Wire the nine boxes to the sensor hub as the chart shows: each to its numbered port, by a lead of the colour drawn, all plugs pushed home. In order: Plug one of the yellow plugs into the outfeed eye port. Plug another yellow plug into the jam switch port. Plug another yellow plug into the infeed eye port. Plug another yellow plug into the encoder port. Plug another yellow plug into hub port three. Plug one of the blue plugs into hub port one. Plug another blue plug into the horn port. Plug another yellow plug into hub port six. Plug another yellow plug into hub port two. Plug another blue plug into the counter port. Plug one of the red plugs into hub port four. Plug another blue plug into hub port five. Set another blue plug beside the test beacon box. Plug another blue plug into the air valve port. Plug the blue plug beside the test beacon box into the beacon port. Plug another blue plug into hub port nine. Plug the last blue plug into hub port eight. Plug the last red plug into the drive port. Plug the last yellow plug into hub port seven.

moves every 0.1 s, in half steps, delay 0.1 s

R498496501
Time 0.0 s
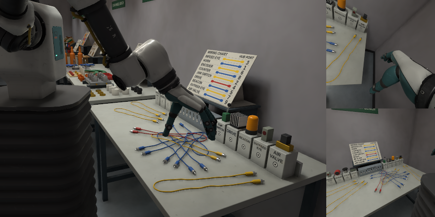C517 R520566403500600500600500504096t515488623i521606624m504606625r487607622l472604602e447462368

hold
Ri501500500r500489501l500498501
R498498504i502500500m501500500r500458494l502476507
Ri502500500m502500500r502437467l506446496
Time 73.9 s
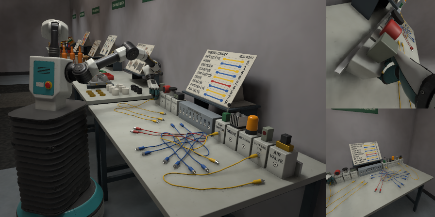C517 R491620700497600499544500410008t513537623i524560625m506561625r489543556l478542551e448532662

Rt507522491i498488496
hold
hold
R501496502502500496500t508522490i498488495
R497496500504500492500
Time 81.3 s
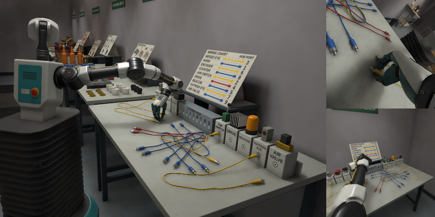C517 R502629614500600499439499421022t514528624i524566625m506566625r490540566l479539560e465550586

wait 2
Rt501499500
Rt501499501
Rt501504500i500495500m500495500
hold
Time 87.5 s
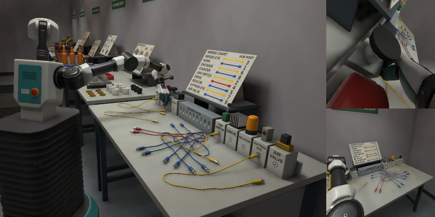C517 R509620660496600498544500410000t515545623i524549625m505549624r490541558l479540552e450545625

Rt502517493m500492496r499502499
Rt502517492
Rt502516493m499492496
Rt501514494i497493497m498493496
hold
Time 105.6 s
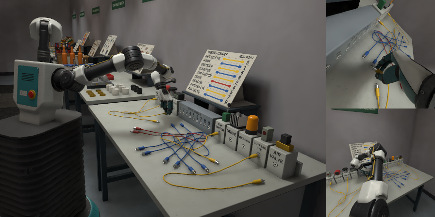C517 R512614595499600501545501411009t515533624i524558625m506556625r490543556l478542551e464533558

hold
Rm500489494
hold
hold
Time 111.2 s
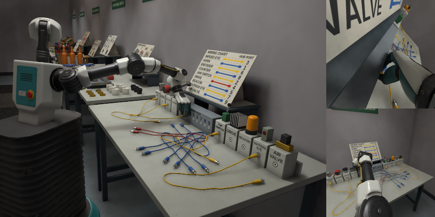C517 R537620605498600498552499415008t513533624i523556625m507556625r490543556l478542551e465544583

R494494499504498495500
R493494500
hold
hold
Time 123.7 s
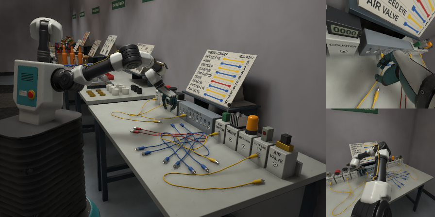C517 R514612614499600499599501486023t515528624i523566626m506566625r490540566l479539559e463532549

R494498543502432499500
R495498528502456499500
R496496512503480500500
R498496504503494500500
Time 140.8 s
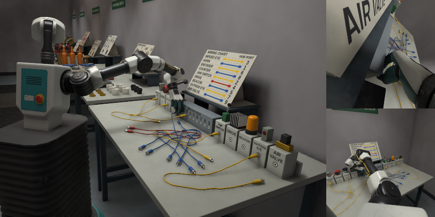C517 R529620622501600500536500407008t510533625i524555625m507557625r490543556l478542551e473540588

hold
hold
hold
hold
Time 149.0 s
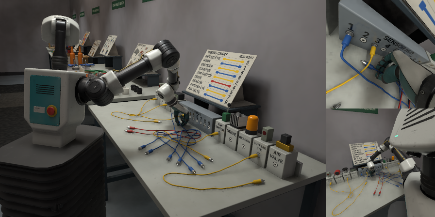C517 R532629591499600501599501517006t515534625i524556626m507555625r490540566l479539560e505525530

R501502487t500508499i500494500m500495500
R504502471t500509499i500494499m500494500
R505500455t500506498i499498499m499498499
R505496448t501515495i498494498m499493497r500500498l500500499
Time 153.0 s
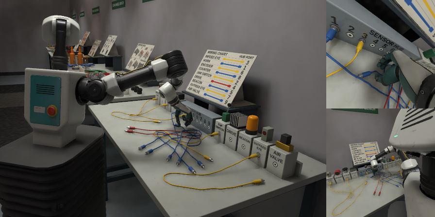C517 R534626581500600500599500517023t515527624i524566625m506566625r490540566l478539559e513534508

R497438500
R497454500
R497472500
hold
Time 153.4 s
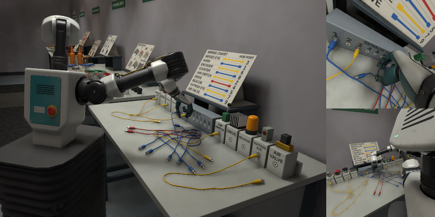C517 R534613581500600501599500517023t515527624i524566625m506566625r490540566l478539559e513534502

hold
hold
R497496500
hold
R496496505500492500500
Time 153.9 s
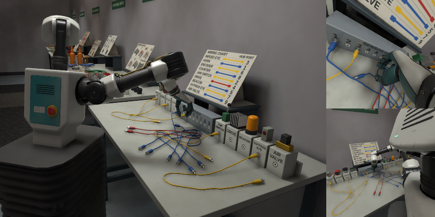C517 R534611581500600500599500517023t515527624i524566625m506566625r490540566l478539559e513534502

R495498513500480500500
R491498529500458500500
R487500544502436499500
R485500552502424499500
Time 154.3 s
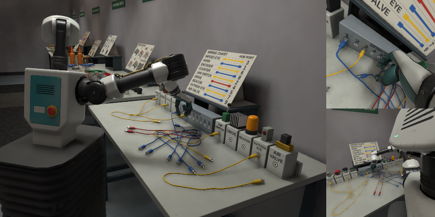C517 R533612585499600500593501537023t515527624i524566625m506566625r490540566l478539559e514536501

R485502555502422499500
R488500545502438499500
R490498531502456499500
R494496516503478500500
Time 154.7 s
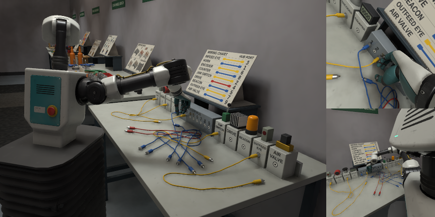C517 R530613595500600500566500575023t515527624i524566625m506566625r490540566l478539559e515540500

hold
hold
R499496498500500500500
hold
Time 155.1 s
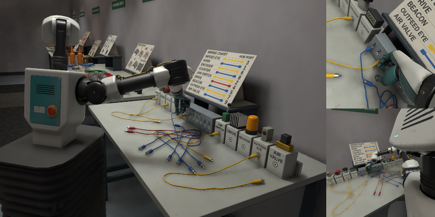C517 R530613596499600500561500580023t515527624i524566625m506566625r490540566l478539559e515541500

hold
R496496498 B497498500
B489495499
B479490498
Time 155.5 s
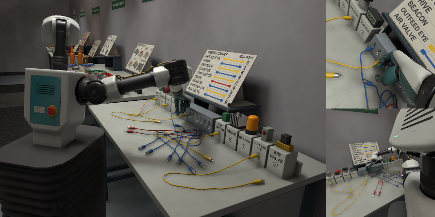C517 R530613596499600500561500580023t515527624i524566625m506566625r490540566l478539559e516541499

B473487498
B474488498
B483492498
hold
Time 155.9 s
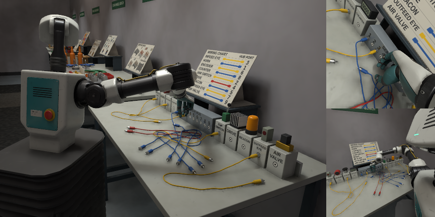C517 R533612582499600501561500579023t515527624i524566625m506566625r490540566l478539559e518542487

hold
hold
hold
hold
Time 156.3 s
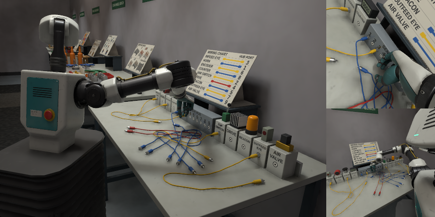C517 R533613583499600500561501579023t515527624i524566625m506566625r490540566l478539559e518540486

hold
hold
hold
R485520510t500501500i500499500
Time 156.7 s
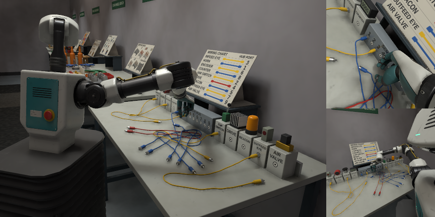C517 R534613582499600500561500579023t515527624i524566625m506566625r490540566l478539559e518541486

R475546520t501506499i499497499m500497499r500500499l501500500
R467568526499500498500t500501500i500499500m500499500r500500501
R468572527t501507498i499496499m500496499r500500499
R477558516t500498500i500501500m500501500r500500501
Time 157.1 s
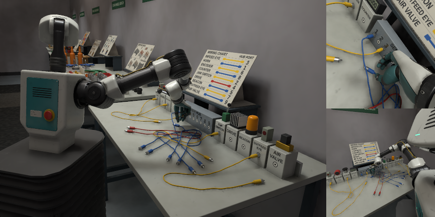C517 R529623586500600499561500579019t515530624i524564625m506564625r490540566l479540559e515532498

R489534505i500501500m500501500
R498510497m500501501
R498500497t500499501
Rt500504500i500499500m500498500r500500499
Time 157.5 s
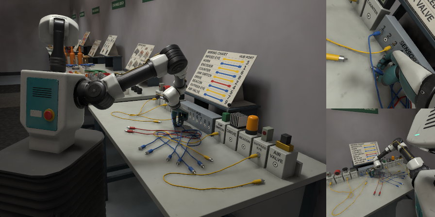C517 R527630588500600500561500579019t515530624i523564625m506564625r490540566l479540559e512528509

Rt501513497i499494499m500494498r500500497l500500498
Rt502518495i499492498m500492497
Rt502517494i499492498m500492497r500500497l500500497
Rt501516494i499492498m500492497r500500497
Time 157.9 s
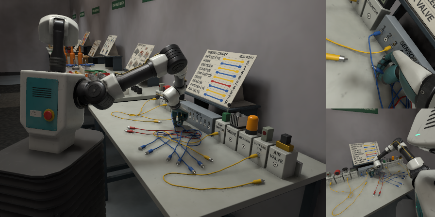C517 R527630588500600500561500579010t516535623i523561624m506561624r490540564l479540558e512528509

Rm499492497r500500497l501501498
Rt501516494i499492498m499491497r500500497l501501498
Rr500500497l500501498
hold
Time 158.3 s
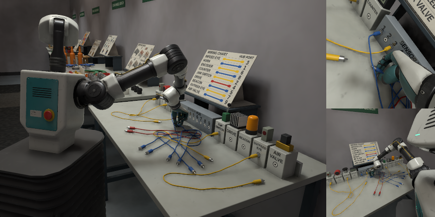C517 R527630588500600500561500579009t515536623i523560625m506561625r490540561l479540555e512528509

Rt502517494i499492497r500501497l500500498
hold
Rl500501498
hold
R505496489r499501499
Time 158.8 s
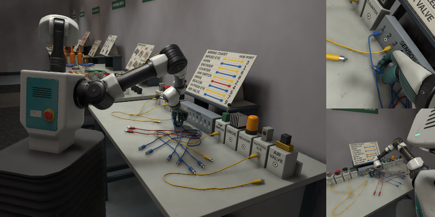C517 R527630588500600500561500579009t516536623i523560625m506560625r490541557l478541552e512528509

R516490481
R519484479
R511480488r500502499
R499474496
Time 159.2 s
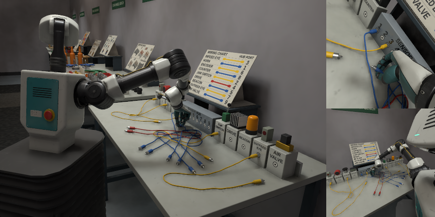C517 R530629586500600500561500579009t516536623i523560625m506560625r490542556l478542551e515532502

R496462501
R496452501
R496448498
R499454496500506500500
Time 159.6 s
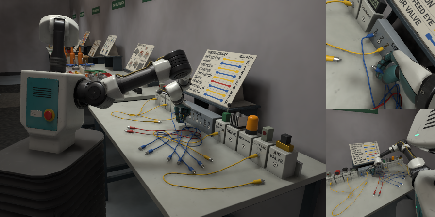C517 R530622585500600500561500579009t516536623i523560625m506560625r490543556l478542551e515532498

R500466493500514500500
R501480487500530500500
R501490480500552500500
R500494473499568498500
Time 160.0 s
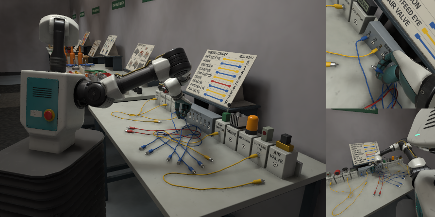C517 R531615584500600500572500569009t516536623i523560625m506560625r490543556l478542551e514530495

R501494470499572498500
R502494472500572500500
R504496471500572500500
R504496471500572500500
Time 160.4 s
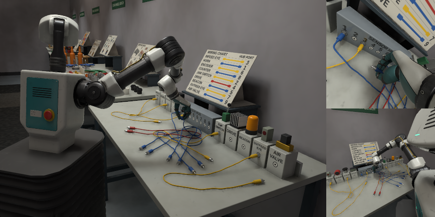C517 R532615578500600501597500525009t516536623i523560625m506560625r490543556l478542551e508520505

R502496472498572501500
R502494472497572500500
R502494472497572500500
R502496472500572500500
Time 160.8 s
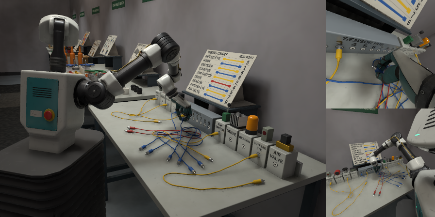C517 R533615572500600500597500475009t516536623i523560625m506560625r490543556l478542551e503517515

R502496472500572500500
R503496469500570500500
R503494469498572501500
R504496471498572501500
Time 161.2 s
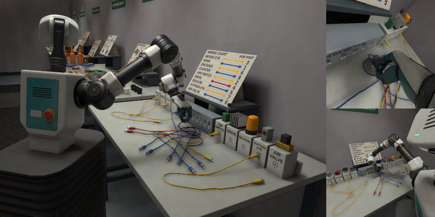C517 R534615567500600500572500431009t516536623i523560625m506560625r490543556l478542551e502519521

R502494472500572500500t500517494m500492496
R502496474500562500500
R500496483500544500500
R499496488500522500500
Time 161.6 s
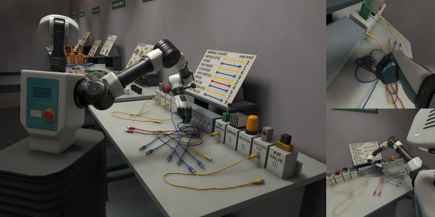C517 R535615562500600500533500406009t515536623i523560625m506560625r490543556l478542551e505524522

R498494494500508500500
hold
R497496500
hold
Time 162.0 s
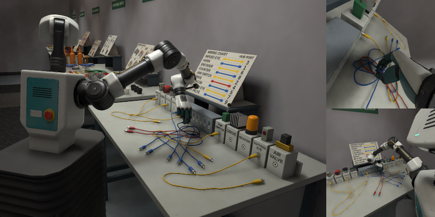C517 R535614561500600500527500404009t515536623i523560625m506560625r490543556l478542551e506525522

hold
hold
hold
R496496501
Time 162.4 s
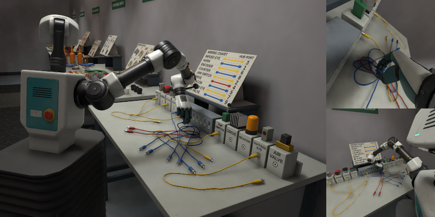C517 R535614561500600500527500404009t515536623i523560625m506560625r490543556l478542551e506525522

hold
hold
hold
hold
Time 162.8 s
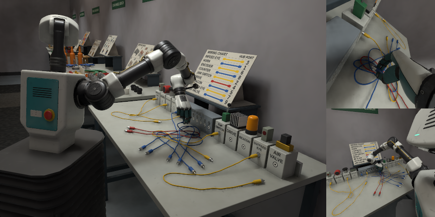C517 R535614561500600500527500404009t515536623i523560625m506560625r490543556l478542551e506525522

hold
hold
hold
hold
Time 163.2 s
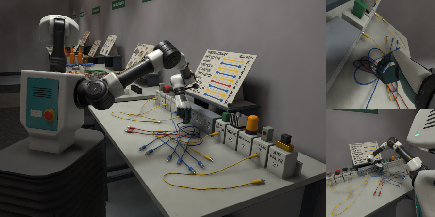C517 R535614561500600500527500404009t515536623i523560625m506560625r490543556l478542551e506525522

hold
hold
hold
hold
